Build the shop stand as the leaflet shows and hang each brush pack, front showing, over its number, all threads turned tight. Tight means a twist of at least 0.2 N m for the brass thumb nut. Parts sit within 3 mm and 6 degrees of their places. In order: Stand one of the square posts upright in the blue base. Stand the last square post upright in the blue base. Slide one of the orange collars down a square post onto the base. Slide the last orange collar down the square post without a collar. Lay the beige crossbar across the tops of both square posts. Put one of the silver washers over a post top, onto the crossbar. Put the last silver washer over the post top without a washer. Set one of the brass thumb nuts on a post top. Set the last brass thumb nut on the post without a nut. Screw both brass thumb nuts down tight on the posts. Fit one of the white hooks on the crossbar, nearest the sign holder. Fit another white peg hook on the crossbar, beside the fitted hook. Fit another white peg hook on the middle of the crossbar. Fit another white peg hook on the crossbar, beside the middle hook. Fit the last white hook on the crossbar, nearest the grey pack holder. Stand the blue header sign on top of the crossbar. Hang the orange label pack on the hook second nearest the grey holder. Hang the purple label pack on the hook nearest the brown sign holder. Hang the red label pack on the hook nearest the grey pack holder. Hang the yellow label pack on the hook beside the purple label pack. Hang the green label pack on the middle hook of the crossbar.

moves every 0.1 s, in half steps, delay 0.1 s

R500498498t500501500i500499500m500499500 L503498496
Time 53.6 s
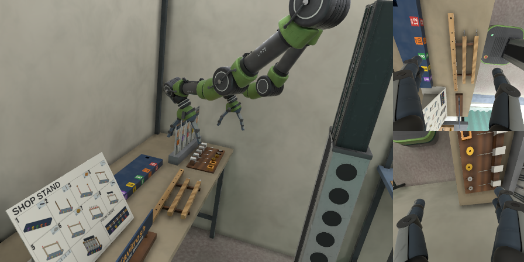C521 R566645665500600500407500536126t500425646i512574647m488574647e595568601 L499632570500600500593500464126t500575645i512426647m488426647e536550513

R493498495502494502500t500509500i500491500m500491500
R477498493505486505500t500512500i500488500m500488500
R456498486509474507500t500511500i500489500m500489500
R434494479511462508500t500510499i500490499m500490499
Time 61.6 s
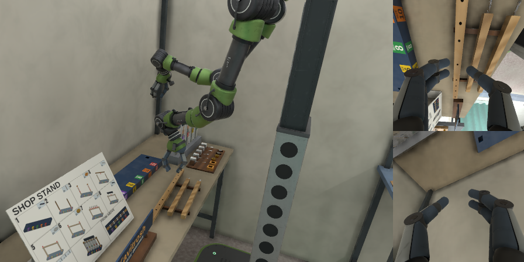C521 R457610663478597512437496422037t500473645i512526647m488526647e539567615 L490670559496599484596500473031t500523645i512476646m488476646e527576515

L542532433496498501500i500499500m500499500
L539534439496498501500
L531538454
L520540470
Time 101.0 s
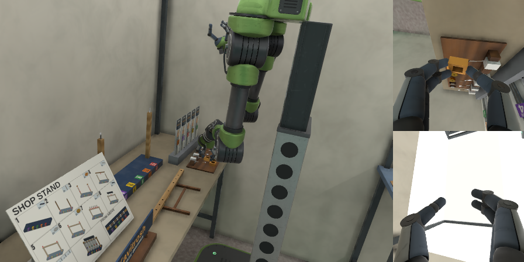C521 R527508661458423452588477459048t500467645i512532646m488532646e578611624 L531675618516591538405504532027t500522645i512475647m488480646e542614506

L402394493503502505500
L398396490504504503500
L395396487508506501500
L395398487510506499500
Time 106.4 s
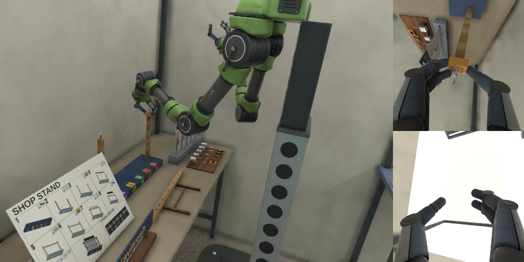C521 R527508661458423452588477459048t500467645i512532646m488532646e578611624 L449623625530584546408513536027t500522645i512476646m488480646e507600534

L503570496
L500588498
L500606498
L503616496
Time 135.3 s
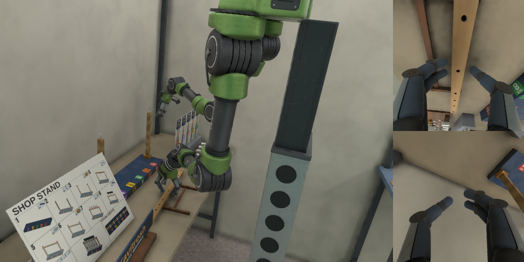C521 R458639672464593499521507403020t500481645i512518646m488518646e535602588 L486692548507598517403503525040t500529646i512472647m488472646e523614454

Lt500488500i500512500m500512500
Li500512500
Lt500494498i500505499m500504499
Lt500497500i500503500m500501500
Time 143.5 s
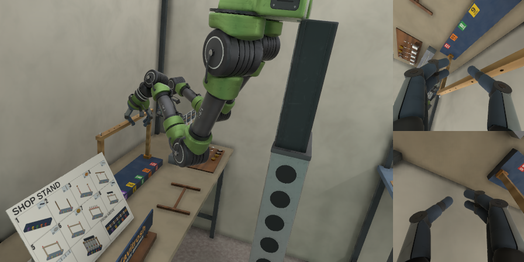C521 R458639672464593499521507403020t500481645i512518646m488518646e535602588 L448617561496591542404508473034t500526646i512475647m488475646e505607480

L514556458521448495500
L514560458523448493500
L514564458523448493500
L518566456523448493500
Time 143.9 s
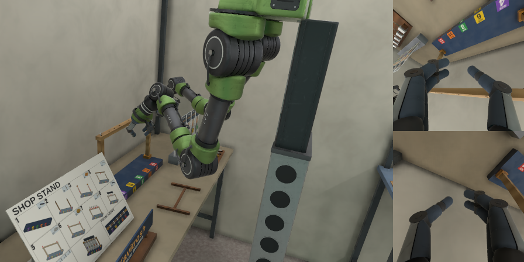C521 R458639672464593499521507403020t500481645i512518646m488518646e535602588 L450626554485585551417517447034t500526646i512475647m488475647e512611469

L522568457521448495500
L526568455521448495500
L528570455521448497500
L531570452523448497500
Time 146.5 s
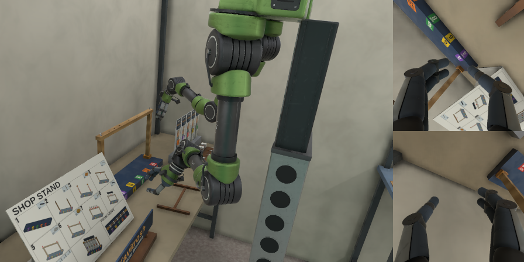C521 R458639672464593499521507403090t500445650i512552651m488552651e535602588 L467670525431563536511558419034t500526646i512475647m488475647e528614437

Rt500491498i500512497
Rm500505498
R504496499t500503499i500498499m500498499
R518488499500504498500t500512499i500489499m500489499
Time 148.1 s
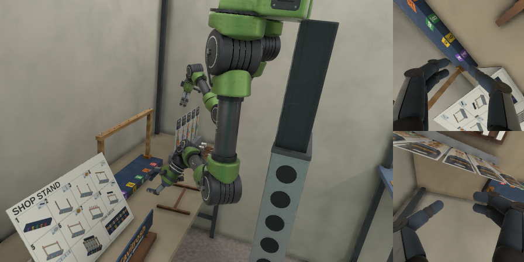C521 R493622674477597501502501400047t500467632i512531632m488531632e544605588 L467670525431563536510558419034t500526646i512475647m488475647e528614437

R596508505499514490500t500512500i500489500m500490500
R594526505497514490500t500503499i500498499m500498499
R590538508497512492500t500503500i500498500m500497500
R582552507497512492500t500502499i500499499m500498499
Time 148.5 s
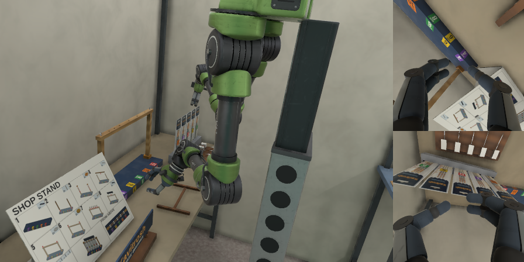C521 R510623676483599502494501400025t500479630i512521631m488521631e549606586 L467670525431563536510558419034t500526646i512475647m488475647e528614437

R576562506497512492500t500506498i500496499m500496499
R570570508499510492500t500501500i500499500m500499500
R564576505499510494500t500502499i500498500m500498500
R562578507499510494500t500499501i500499501m500499501
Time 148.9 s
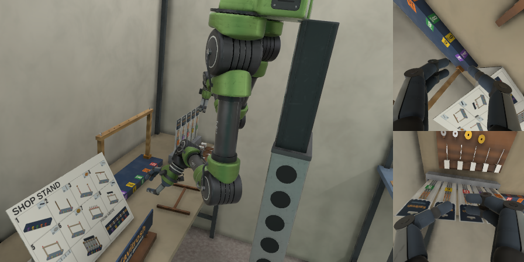C521 R524633677488599501487499401020t500482628i512519630m488519630e554608583 L467670525431563536510558419034t500526646i512475647m488475647e528614437

R560580506499512494500t500502500i500499500m500499500
R560578506501512494500t500504499i500497499m500497499
R558578506501512492500t500500501i500499500m500500501
R558578506501512492500m500501500
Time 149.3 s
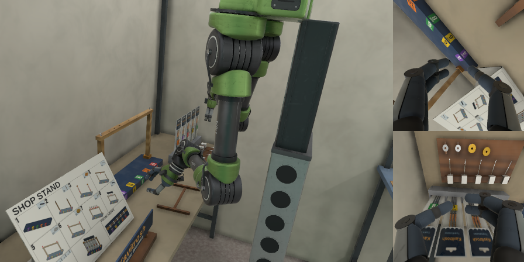C521 R534647679491600500480499402018t500483629i512518630m488518630e557610580 L467670525431563536510558419034t500526646i512475647m488475647e528614437

R558578506503512492500m500501501
R560580506503512492500
R558580506505512493500
R558580506505512493500
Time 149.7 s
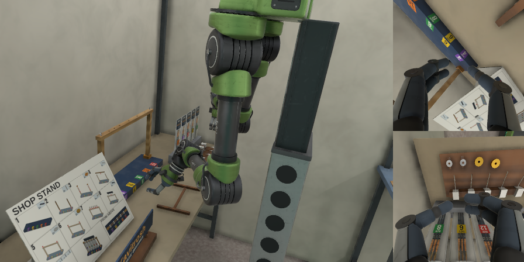C521 R544661681496600502473500404019t500482630i512518630m488518631e559610578 L467670525431563536510558419034t500526646i512475647m488475647e528614437

R556580506505512493500
R552580503503510492500
R546576502503510494500
R532568500
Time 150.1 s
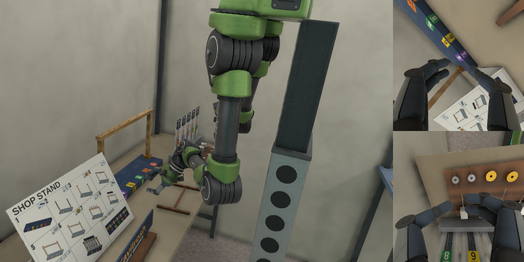C521 R554675682500600504467504406019t500481630i512518630m488518631e560610578 L467670525431563536510558419034t500526646i512475647m488475647e528614437

R520556501502504498500
R508534499502502498500
hold
hold
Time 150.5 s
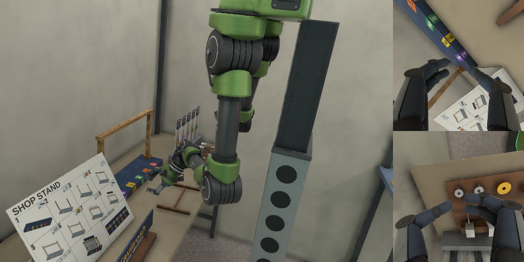C521 R558686683502600505464505407019t500481630i512518630m488518631e561610580 L467670525431563536510558419034t500526646i512475647m488475647e528614437

hold
R500510498
R500522498
R500530498
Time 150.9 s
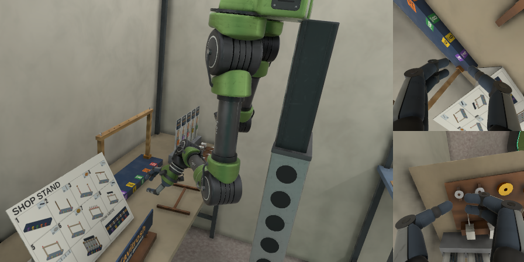C521 R558687683502600505464505407019t500481630i512518630m488518631e561610580 L467670525431563536510558419034t500526646i512475647m488475646e528614437

R500532498
R500530498
R500528498
R500518498
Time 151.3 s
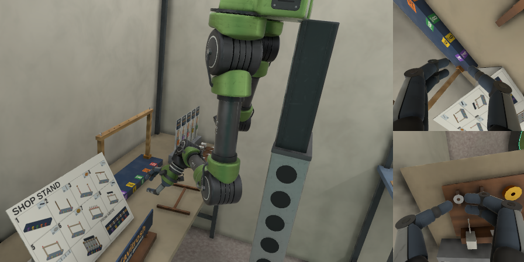C521 R558692683502600505464505407019t500481630i512518630m488518631e561609582 L467670525431563536510558419034t500526646i512475647m488475647e528614437

R502508498500498500500
hold
Rt500504500i500496501m500495500
R501498496t500505500
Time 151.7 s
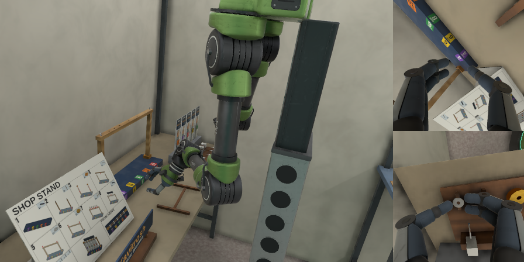C521 R558695683502600505464505407019t500481630i512518630m488518631e560609584 L467670525431563536510558419034t500526646i512475647m488475646e528614437

Rt500505500i500495500m500494500
Rt500505500i500494500m500494500
Rt500505500i500494500m500494500
Rt500505500i500495500m500494500
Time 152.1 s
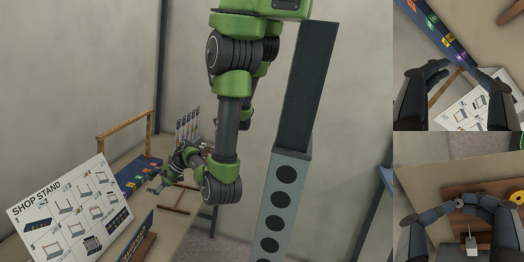C521 R558695682502600505464505407009t500487630i512513631m488512631e561609583 L467670525431563536510558419034t500526646i512475647m488475646e528614437

Rt500500499i500494499m500499499
Rt500503498i500499499m500498499
Rt500505496i500499499m500498498
hold
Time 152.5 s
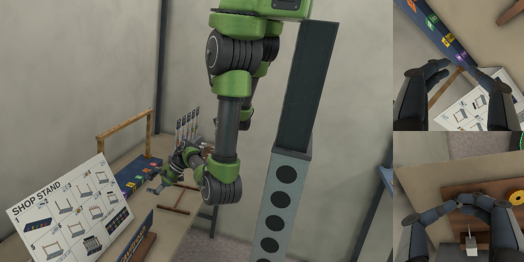C521 R558695682502600505464505407004t500487631i512508631m488509631e560609583 L467670525431563536510558419034t500526646i512475647m488475647e528614437

Rt500504497i500500499
Rm500499500
R500496498
R500486498i500499500
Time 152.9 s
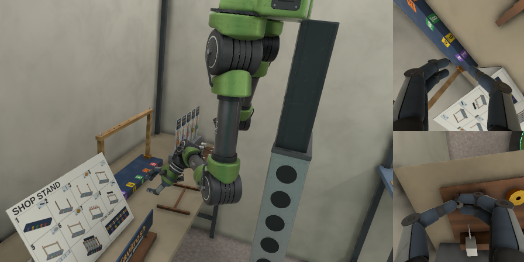C521 R558695682502600505464505407004t500488630i512509630m488509630e561609583 L467670525431563536510558419034t500526646i512475647m488475647e528614437

R502472498
R502464498
R502464498m500498499
R500474498
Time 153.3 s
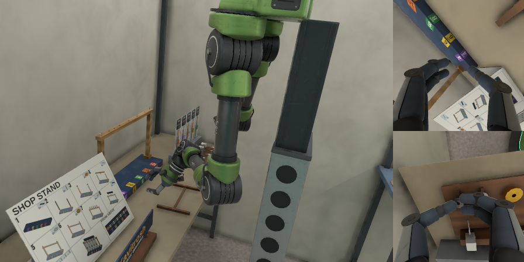C521 R558692682502600505464505407004t500488630i512510630m488510631e561609582 L467670525431563536510558419034t500526646i512475647m488475646e528614437

hold
hold
Rt500504498
hold
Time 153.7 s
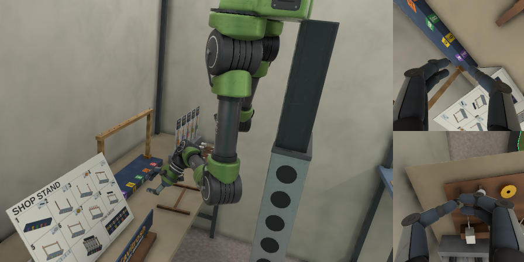C521 R558689683502600505464505407004t500488630i512510630m488510631e561610581 L467670525431563536510558419034t500526646i512475647m488475646e528614437

Rm500497499
R496490497502504502500
R486478498501512508500i500498499
R472458496502524514500t500504497
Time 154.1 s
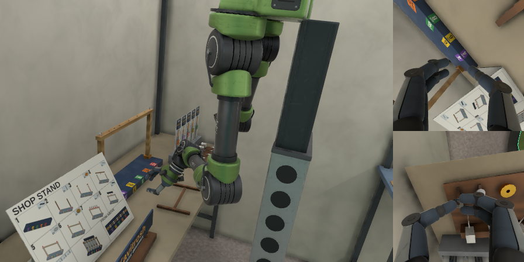C521 R557688683502600505463505407004t500488630i512510630m488509631e561610581 L467670525431563536510558419034t500526646i512475647m488475647e528614437

R458436496501534522500
R447418493502544529500
R438400493504550533500
R432390493503556535500
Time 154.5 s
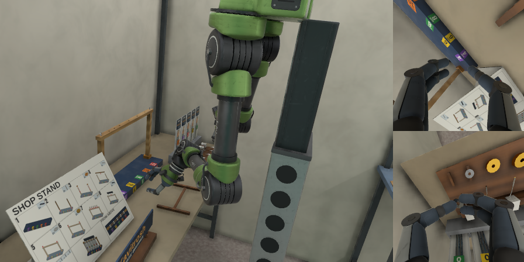C521 R550678682489599507445500417004t500488630i512509630m488509631e560610579 L467670525431563536510558419034t500526646i512475647m488475647e528614437

R430384492503558537500
R429386490501558538500
R429388488501558538500
R427390486501556538500
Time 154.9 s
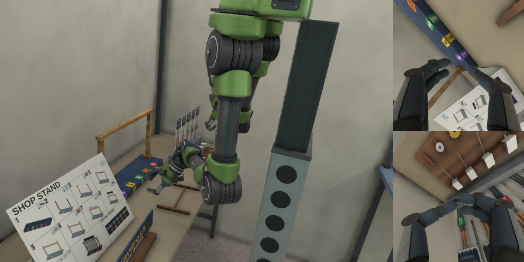C521 R537658681472595516421487440004t500488630i512509630m488509631e559611578 L467670525431563536510558419034t500526646i512475647m488475647e528614437

R427392486503556539500
R425398486503556539500
R423406487503558539500
R421416487503558539500
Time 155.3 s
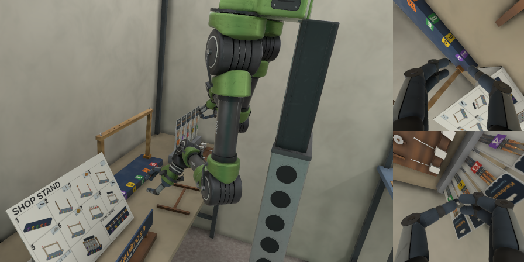C521 R524640679459586529411468468004t500488630i512509630m488509631e557610578 L467670525431563536510558419034t500526646i512475647m488475647e528614437

R421426487503556539500
R419434487502556541500
R419442487502556541500
R419450487500556540500
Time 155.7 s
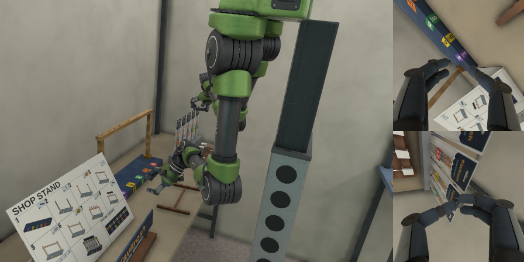C521 R510628678453575546415448498004t500488630i512509630m488509631e553610579 L467670525431563536510558419034t500526646i512475647m488475647e528614437

R419458487501556538500
R419466487499556538500
R421472485497558540500
R424478483495558540500
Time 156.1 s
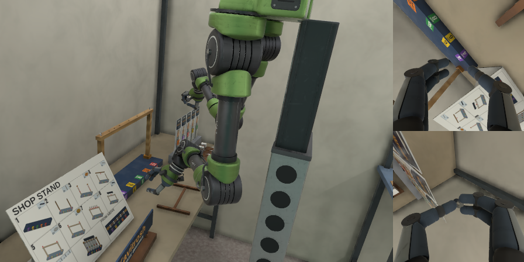C521 R496621676455565562432430524004t500488630i512509630m488509631e549609579 L467670525431563536510558419034t500526646i512475647m488475647e528614437

R426484482493558539500
R428488480489556537500
R430490478485556536500
R433492475483556534500
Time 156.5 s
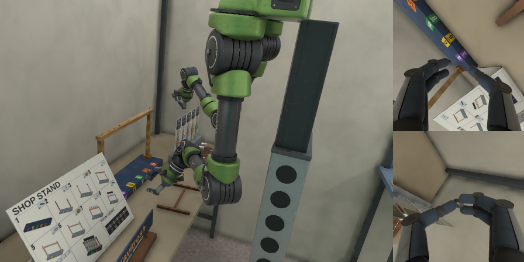C521 R483618674465559573462420546004t500488630i512509630m488509631e544608579 L467670525431563536510558419034t500526646i512475647m488475646e528614437

R435496471479558533500
R436494469475556533500
R440496465472556530500
R443494462470554528500
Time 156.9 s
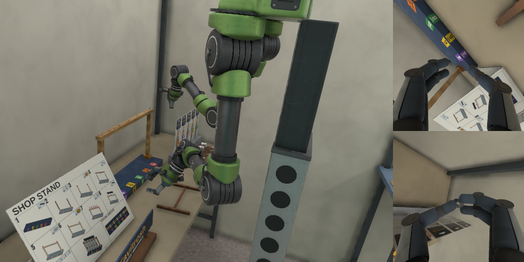C521 R472618669478563575496423564004t500488630i512509630m488509631e538605581 L467670525431563536510558419034t500526646i512475647m488475647e528614437

R445494456468554528500t500505497i500499500
R450492453464554525500
R453488447462554525500
R459486444459552523500
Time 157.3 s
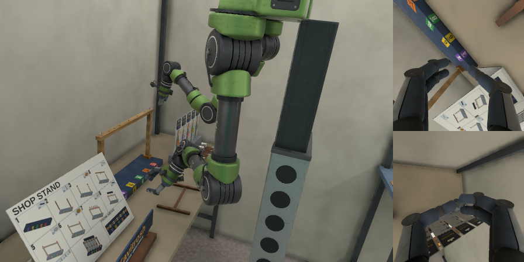C521 R462617662490574566530439573004t500488630i512510630m488509631e531602584 L467670525431563536510558419034t500526646i512475647m488475647e528614437

R464484439457550520500
R469480433455550518500
R473476430455550518500
R476474426453548516500
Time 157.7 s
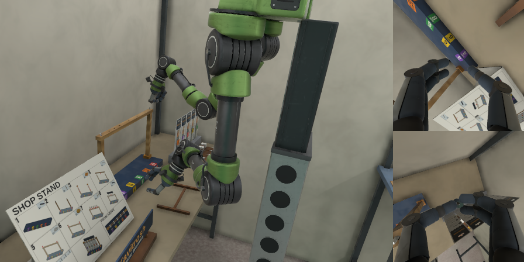C521 R456615651498588547558462572004t500488630i512510630m488509631e525598586 L467670525431563536510558419034t500526646i512475647m488475647e528614437

R480474423451546515500
R482476423452544514500
R484476423452544514500
R487480432456538512500
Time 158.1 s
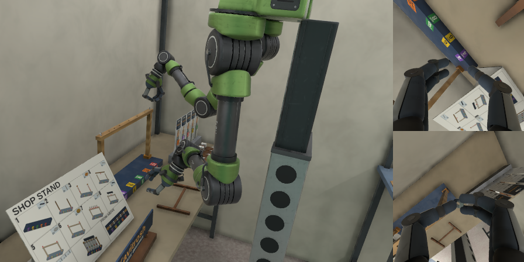C521 R452611638500598521579487560004t500488630i512510630m488509631e523597587 L467670525431563536510558419034t500526646i512475647m488475647e528614437

R490486440462532511500
R494498457473524508500
R496514471481516505500
R498522484
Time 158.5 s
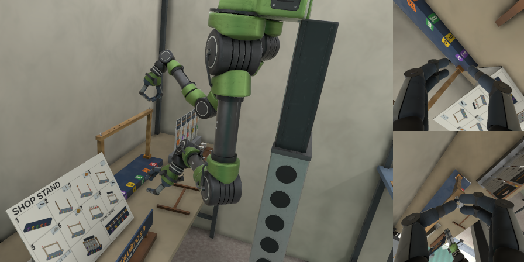C521 R450610628496600501589504546004t500488630i512510630m488509631e524598587 L467670525431563536510558419034t500526646i512475647m488475647e528614437

hold
hold
R503500496500500500500
R503498496
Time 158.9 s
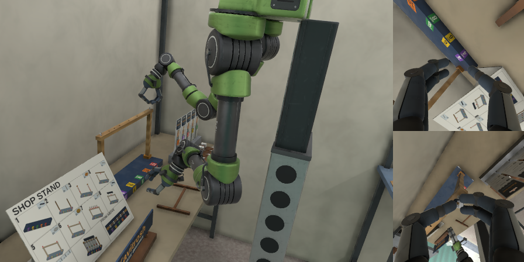C521 R450612627495600497590505543004t500488630i512510630m488509631e526599586 L467670525431563536510558419034t500526646i512475647m488475646e528614437

hold
R502498498500500502500
R502500498497500508500
R502502498494500513500
R503504496491500519500
R503506496489500521500
